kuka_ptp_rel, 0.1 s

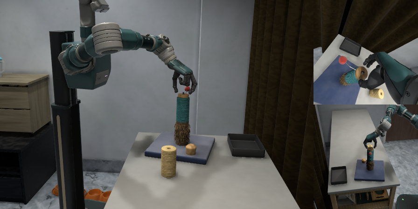R joints 115 37 -105 116 70 -75 84, 531 -40 277, 1 0 -100, 100 -2 1, 49, tips 15 14 125, 23 78 126, 6 78 126, -10 40 66, -21 39 60. Torso joints 657. Base. Camera 817 -1363 574, -29 92 -26, 95 30 1

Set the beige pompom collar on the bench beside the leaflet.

PTP_REL {A1 -0.44, A2 -0.06, A3 -0.17, A4 0.12, A5 -0.57, A6 0.13, A7 0.36}
GRIP(39.1)
SET_thumb({thumb_x 0.0, thumb_y -1.1, thumb_z 0.0})
SET_middle({middle_x 0.0, middle_y -2.3, middle_z 0.0})
